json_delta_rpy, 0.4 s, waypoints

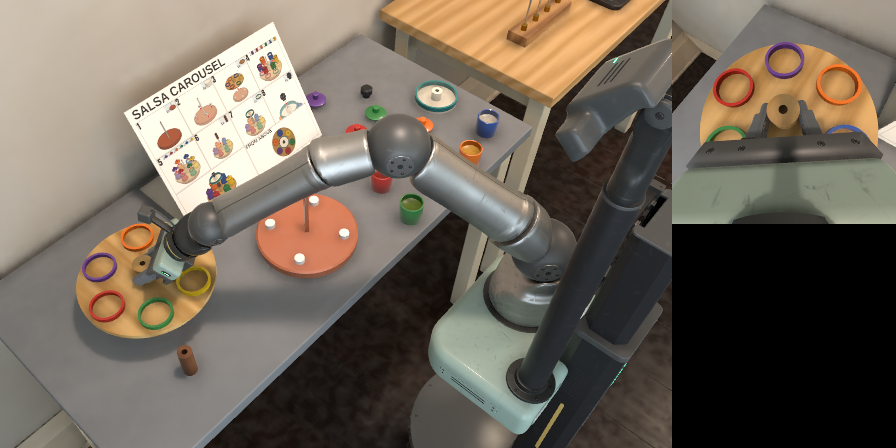R 608 495 111, 56 41 -72, 59 -81 0, 39. Base. Camera -180 816 1203, 42 -47 -78, -74 -67 0

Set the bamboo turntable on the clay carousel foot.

{"arm": {"position": {"x": -26.9, "y": -75.3, "z": 56.4}, "rotation": {"roll": 0.0, "pitch": 0.0, "yaw": -3.8}, "grip": 0.24}, "base": {"forward": 0.0, "left": -0.4, "turn_left": 0.0}}
